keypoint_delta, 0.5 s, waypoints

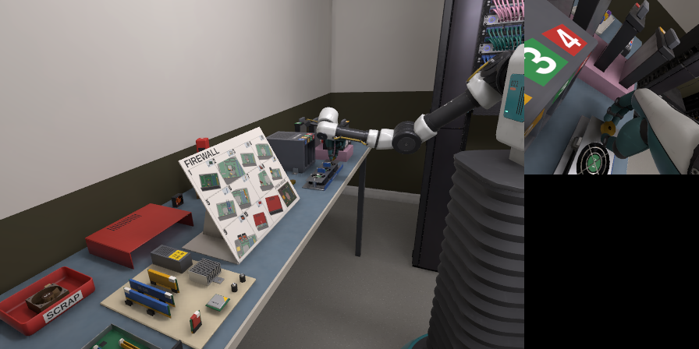R 299 425 1361, 0 100 0, 53 0 85, 18, tips 15 30 124, 24 62 124, 7 64 125, -10 42 56, -22 41 51. Base. Camera 479, -2 34 94, 100 6 0

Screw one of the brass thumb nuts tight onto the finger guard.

R499499500490501493513501506t501493500i500508500m500507499r501499502l501499501 B500500500
